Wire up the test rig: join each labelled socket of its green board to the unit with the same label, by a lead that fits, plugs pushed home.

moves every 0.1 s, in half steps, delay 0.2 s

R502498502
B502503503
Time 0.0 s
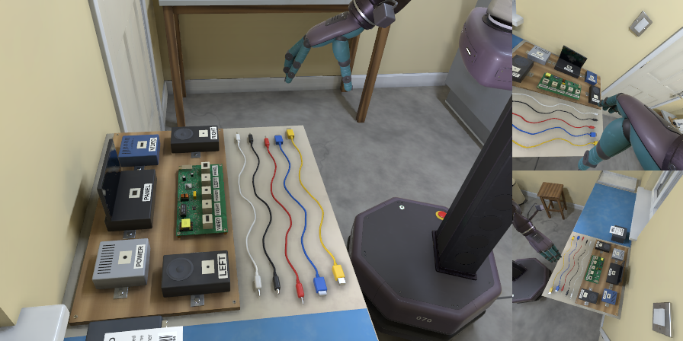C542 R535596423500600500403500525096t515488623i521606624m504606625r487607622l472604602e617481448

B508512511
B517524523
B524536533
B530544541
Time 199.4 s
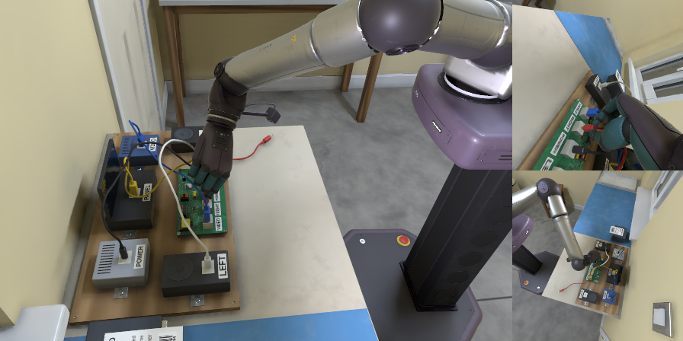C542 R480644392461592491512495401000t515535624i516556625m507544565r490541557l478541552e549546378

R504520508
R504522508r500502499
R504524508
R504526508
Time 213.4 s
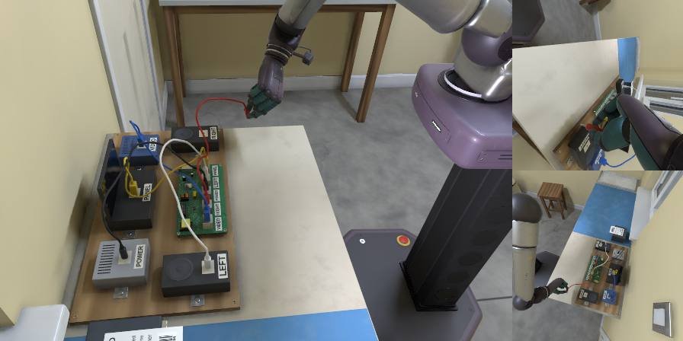C542 R500637456433574493526516405000t516535624i516556625m506545563r490543556l478542551e538533422

R410502484477516505500
R424518486484512503500e483540513
R444526489
R465532492496504501500
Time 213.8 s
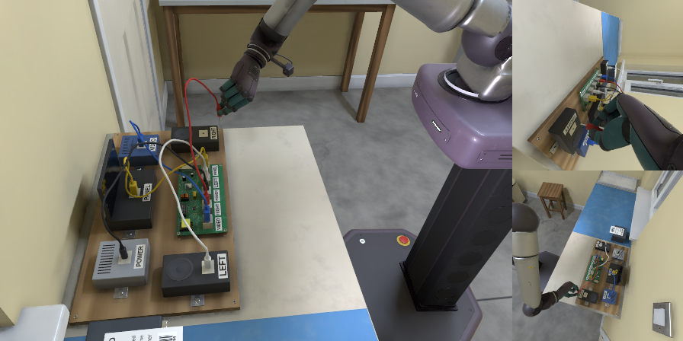C542 R483635454426566489515500401000t516536624i516557625m506545563r490543556l478542551e537536429

R482526496
R492520499t501514495i502484494
R498512499t501509497i502490496
hold
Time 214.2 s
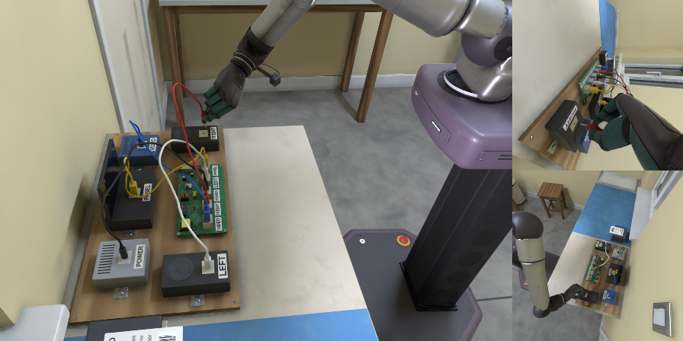C542 R475640452425565489512496401000t516536624i516557625m506545563r490543556l478542551e534542430

R503502499
hold
hold
R504504499504500508500
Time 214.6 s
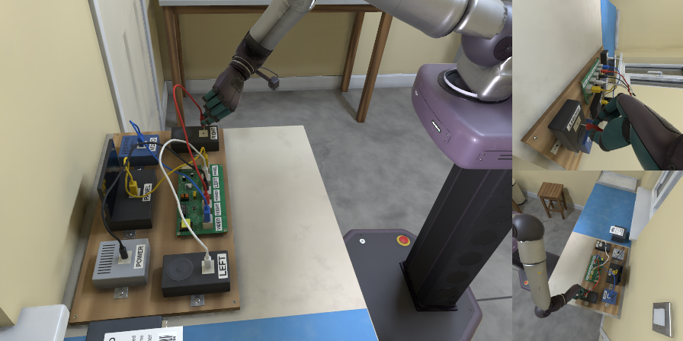C542 R474641452425565489512496401001t516535624i517557625m506545563r490543556l478542551e534543431

R505508498507500515500
R507512498
R505510498
R503508499
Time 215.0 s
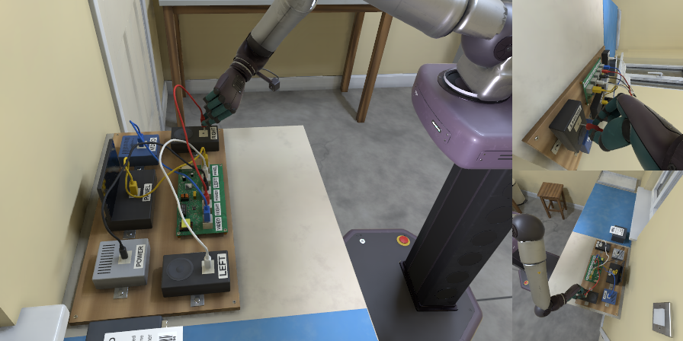C542 R475642452423563490512498401001t516535624i517557625m506545563r490543556l478542551e534543430

R499506497
R497504497
R497502497
R499504497t501511497i501489497
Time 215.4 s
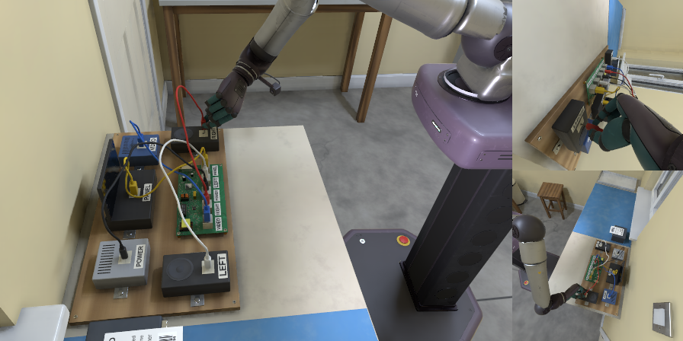C542 R475644452421561491512500401001t516535624i517557625m506545563r490543556l478542551e533544430

R500506500t502513496i502486495
R502506501t503515495i502484494
R504508501t504517494i503481493
Rt504519493i503480492
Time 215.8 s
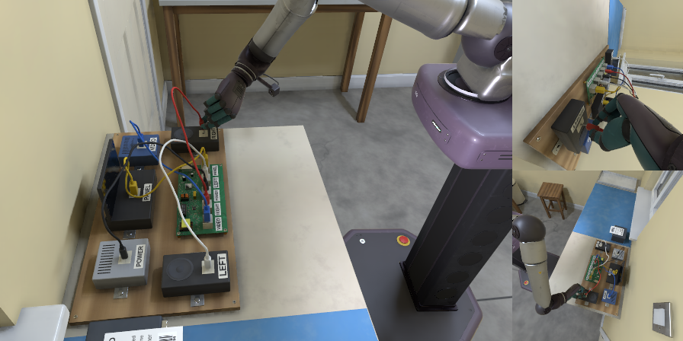C542 R474644451421560491512500401000t515536624i516557626m506545563r490543556l478542551e533544430

R504506501500500500500t505521491i504478490
Rt505521492
hold
hold
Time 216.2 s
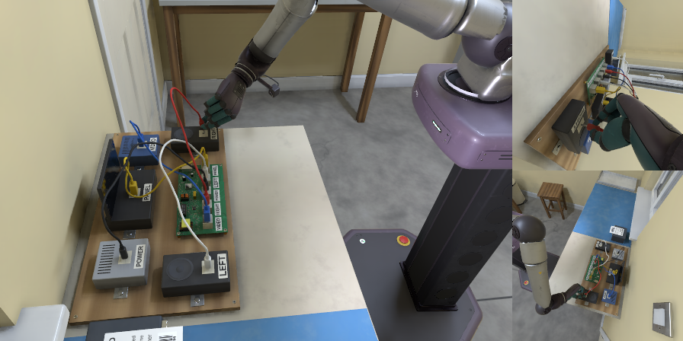C542 R474644451421560491512500401000t514536624i516557626m506545563r490543556l478542551e533545430

hold
R503502503
R503500503
R503498503t506520492i503477490
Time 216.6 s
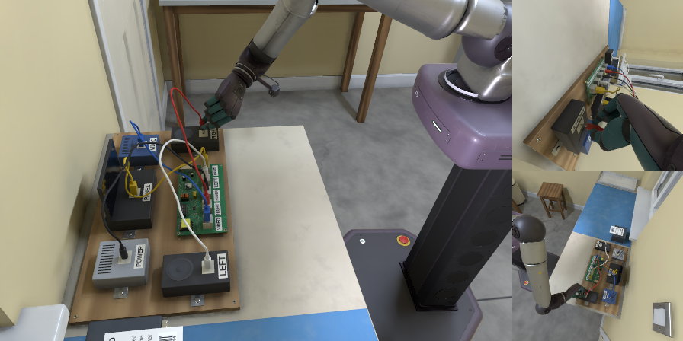C542 R474644451421560490512500401000t515537624i518557626m506545563r490543556l478542551e533545430

R503496503
hold
R503498503
R502502501t503514495i503485494
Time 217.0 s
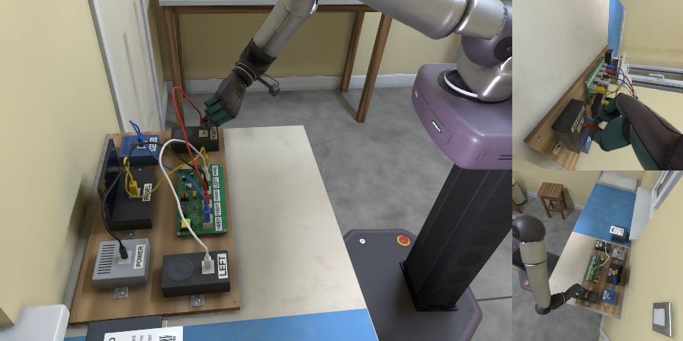C542 R475644451421560491512500401000t516536624i516557625m506545563r490543556l478542551e533544430

R502504501t501509498i501490497
R502506501
R502508501t501511496i502488495
Rt503514495i503485494
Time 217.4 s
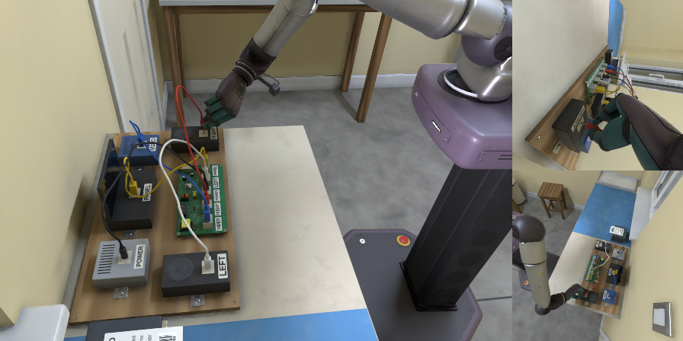C542 R475644452421560491512500401000t518535624i516557626m506545563r490543556l478542551e533544431

Rt503516494i503483493
Rt503518493i503481492
Rt504520492i504479491
Rt504521492i504478490
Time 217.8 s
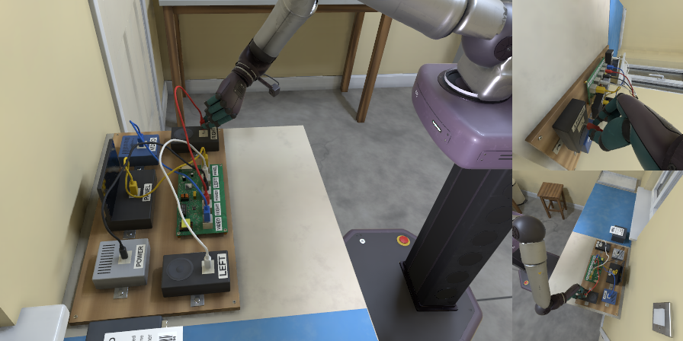C542 R475644452421560491512500401000t516536624i516557625m506545563r490543556l478542551e533545431

Rt504520492
R502502501
R504500501
R503496503
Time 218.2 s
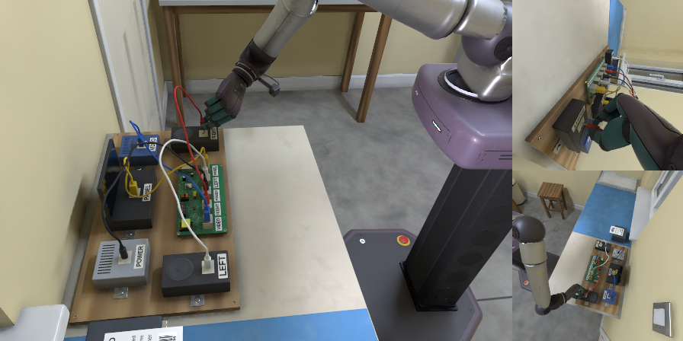C542 R474644452421560490512500401000t517536624i517557626m506545563r490543556l478542551e533545431

R502494505
R502494505
Rt501517494i501480492
Rt501510497i500487495
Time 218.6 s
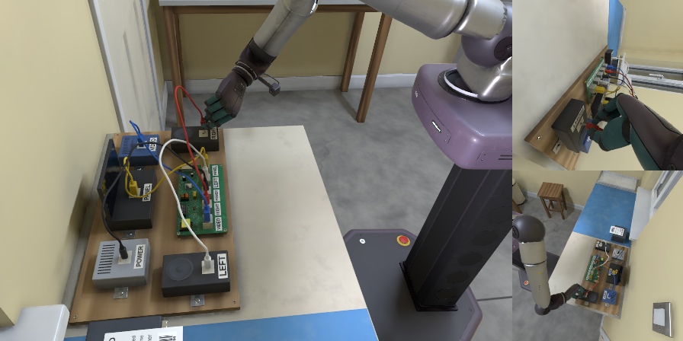C542 R475643452421560491512500401000t518536624i518557626m506545563r490543556l478542551e533544431

Rt501508497i500489496
hold
Ri501490496
Ri501490497
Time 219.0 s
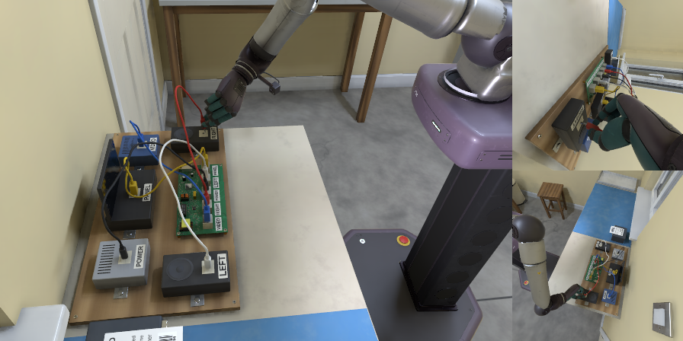C542 R475643452421560491512500401001t518535624i516557626m506545563r490543556l478542551e534544431

hold
Rt500511497
R501498498504500501500i502488496
R499498497507500505500t500511497
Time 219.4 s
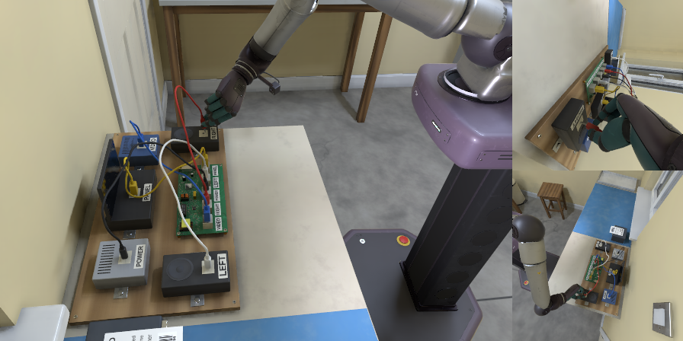C542 R475643452421560491512500401001t518535624i516557626m506545563r490543556l478542551e534544431

R497498497509500505500
R497500497509500505500
hold
hold
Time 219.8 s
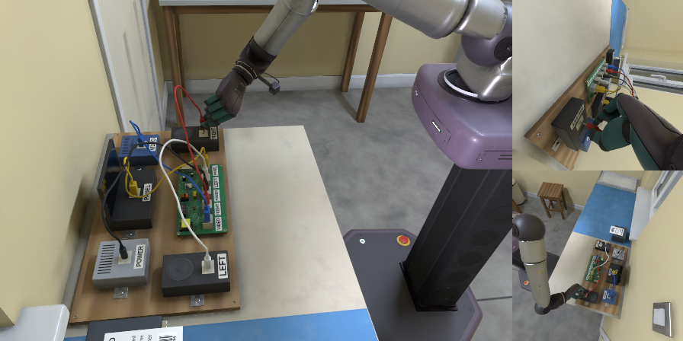C542 R474643452420559492512503401001t518535624i516557626m506545563r490543556l478542551e534543430

R500498500
hold
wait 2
R501500498t499511496i502487495
R501502498
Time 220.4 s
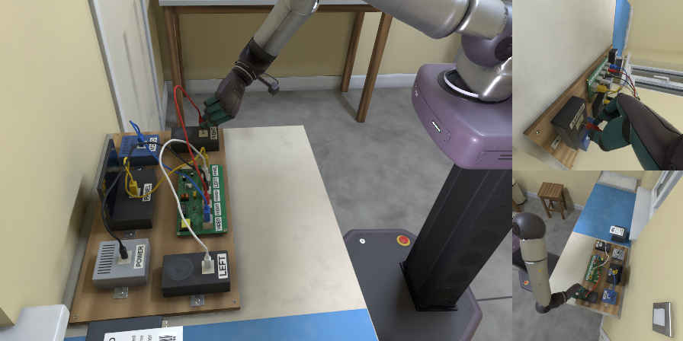C542 R474643452419559494512506401001t518535624i516557626m506545563r490543556l478542551e534543428

R499502497
R499502497
R499502497
R499502497
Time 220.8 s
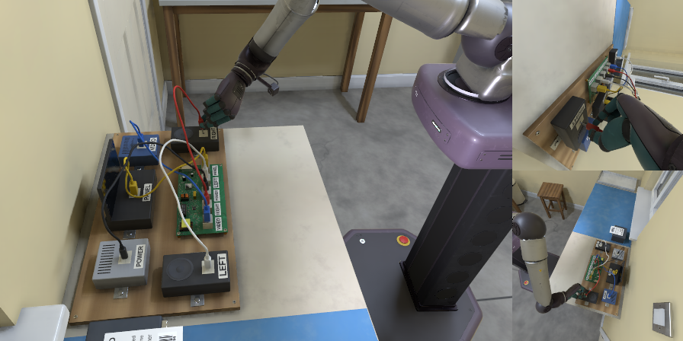C542 R473643451419559494512506401001t517535624i516556625m506545563r490543556l478542551e534543428

R500502500
R500502500
R502502501
hold
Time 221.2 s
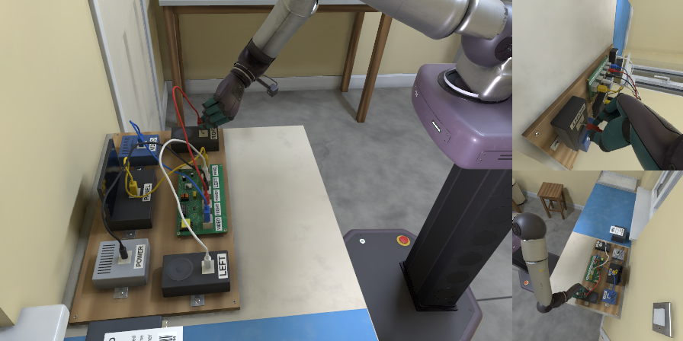C542 R473644451419559494512506401001t516534624i516556625m506545563r490543556l478542551e534544428

Rt501513496i502487495
Rt501516495i503484494
Rt502518494i504482493
Rt502521493i504479491
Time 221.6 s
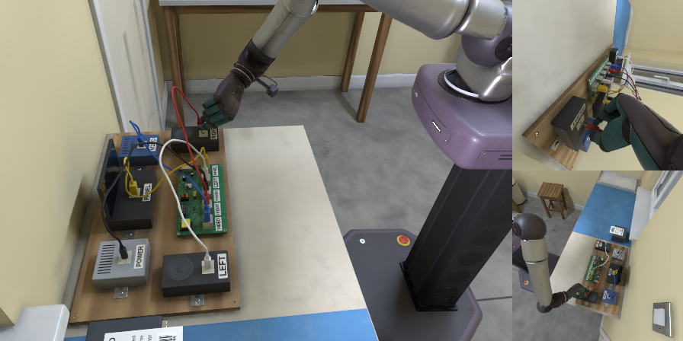C542 R473644451419558494512506401001t516535624i516556625m506545563r490543556l478542551e533544428

Rt502523491i503475488
Rt504521492i501476489
R504498501t505513496i502484494
R506496500t505510497i502488496
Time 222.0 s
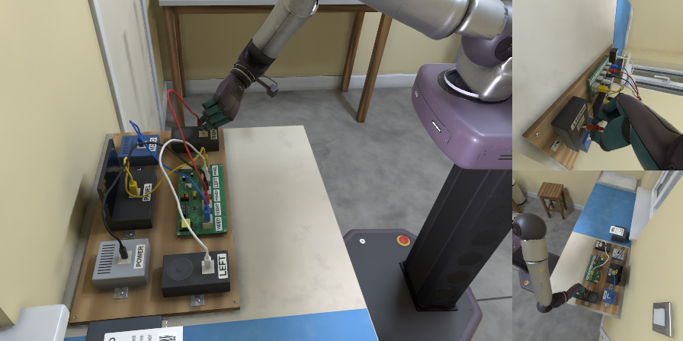C542 R473644451419559494512506401000t514536624i517557626m506545563r490543556l478542551e533544428

R506498500
R506498500
R504500499
R504502499
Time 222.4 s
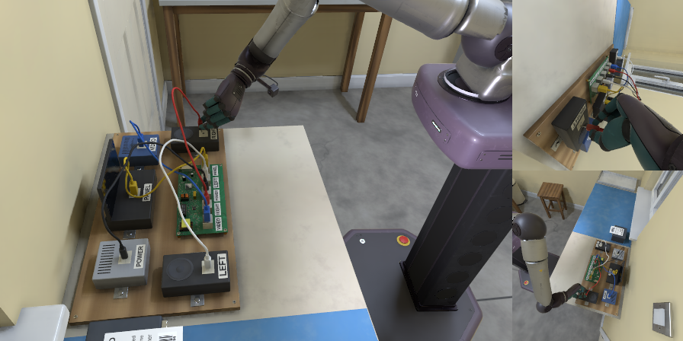C542 R473644451419559494512506401001t515535624i516557626m506545563r490543556l478542551e534544428

hold
hold
Rt504514495i502485494
R502502501t505517494i503482492
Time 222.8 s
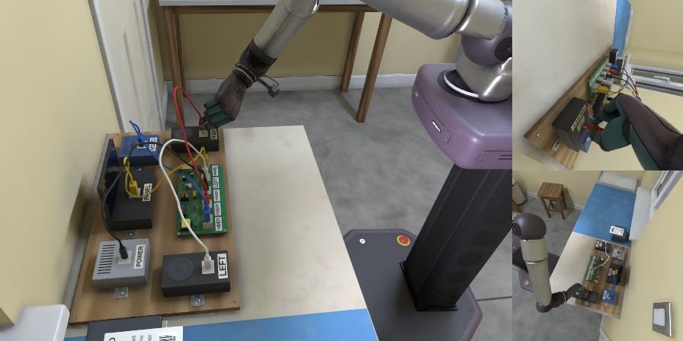C542 R474644451419558494512506401001t515535624i516557626m506545563r490543556l478542551e533544428

Rt505519493i503480491
Rt505522491i504479490
Rt506525490i503476488
Rt506525489i502474487
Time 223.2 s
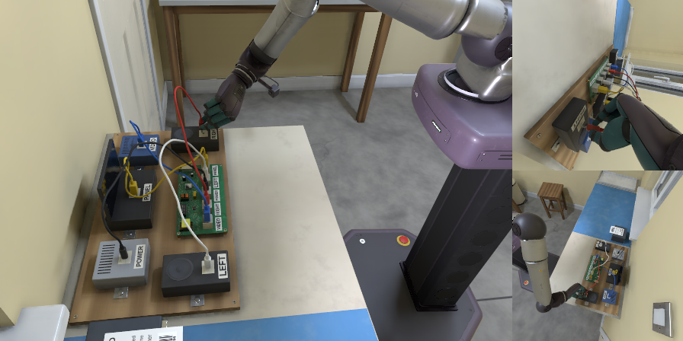C542 R474644451419558494512506401000t515535624i517556625m506545563r490543556l478542551e533544428

Ri504475487
Ri504475488
hold
hold
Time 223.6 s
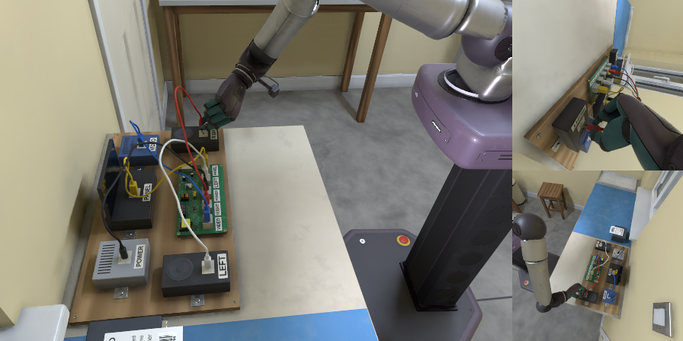C542 R474644451419558494512506401000t515536624i517556625m506545563r490543556l478542551e533544428

R502498501496500499500
R504496501490500499500
R505494504479500499500
R507494509468500500500t506518493i503482492
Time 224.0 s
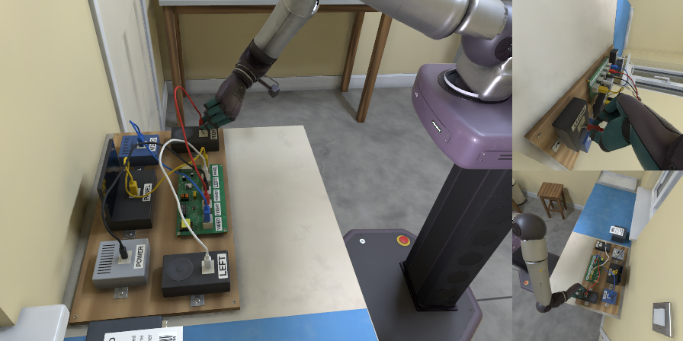C542 R474644451419559494512506401000t515536624i516556625m506545563r490543556l478542551e533544429

R507494509468500502500t504511497i502489496
R507496509472500501500t502511497
R503496503483500500500t500511497
R504498501489500501500t499511496
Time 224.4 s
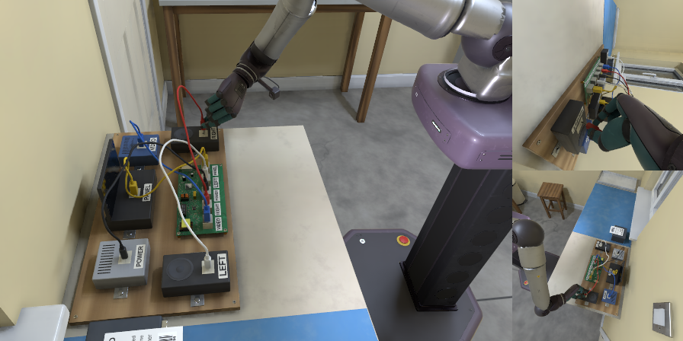C542 R475644452420558486511491401000t520535624i516556625m506545563r490543556l478542551e533546435

hold
hold
hold
R500498500508500501500
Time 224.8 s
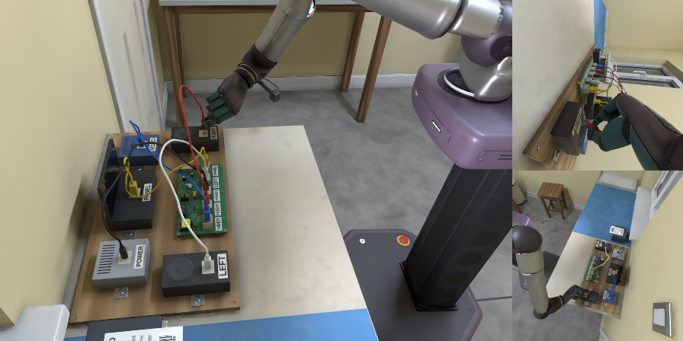C542 R475643452419556481511483402001t519535624i516556625m506545563r490543556l478542551e533548439

R500496500516500501500
R499494497528500504500t499512497
R499494496537500504500
R501496496537500504500
